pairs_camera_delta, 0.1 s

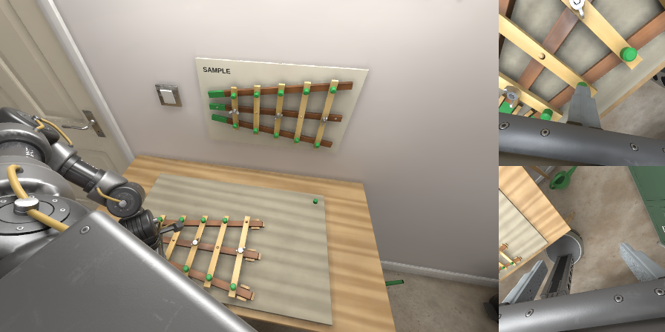R 519 121 222, 0 69 73, 84 39 -37, 110. L -279 296 714, 0 68 73, 30 70 -65, 0. Base. Head 33 47. Camera 783, 0 -69 -72

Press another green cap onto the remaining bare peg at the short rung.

R: position x=-2 y=-3 z=+1 rotation rx=-0.1 ry=+0.1 rz=+0.0 | L: position x=+0 y=+4 z=+5 rotation rx=-0.6 ry=+0.1 rz=-0.2 | base forward=+0 left=+0 turn_left=+0.0
